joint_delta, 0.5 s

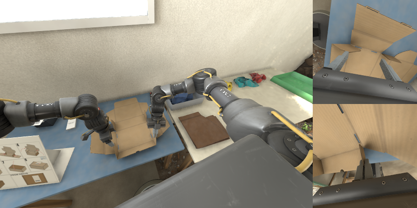R joints 78 27 -107 96 -63 13 -11, 412 -147 877, -37 24 -90, -22 -96 -17, 2. L joints 90 15 -111 103 -70 -10 91, 485 111 929, 8 0 -100, 100 5 8, 93. Torso joints 825. Base. Camera 122 -32 1520, 62 -27 -74, -40 -92 0

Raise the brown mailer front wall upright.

R497373412191416791333498 B500500500
